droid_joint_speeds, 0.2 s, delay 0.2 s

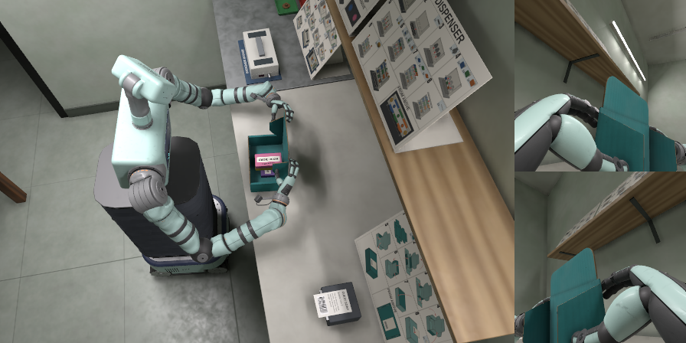R joints 30 26 -11 92 138 -51 -17, 528 -77 176, -7 98 -19, 75 17 64, 59, tips 14 4 104, 18 75 106, 3 76 105. L joints 29 25 -1 88 140 -66 -12, 529 130 177, -9 -98 -18, -74 19 -64, 59, tips 13 -4 105, 18 -76 106, 3 -76 105. Torso joints 218. Base. Camera 449 -852 1526, -2 49 -87, 100 -5 -4

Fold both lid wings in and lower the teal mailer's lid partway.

[0.06, 0.10, -0.10, 0.08, -0.02, -0.36, -0.13, 0.26, 0.000, 0.000, 0.000, 0.000, 0.000, 0.000, 0.000, 0.000, 0.000, 0.05, 0.10, -0.10, 0.07, 0.02, -0.40, -0.17, 0.26, -0.005, 0.006, -0.003, 0.000, 0.000, 0.000, 0.000, 0.000, 0.000, 0.000, 0.000, 0.000, 0.00]
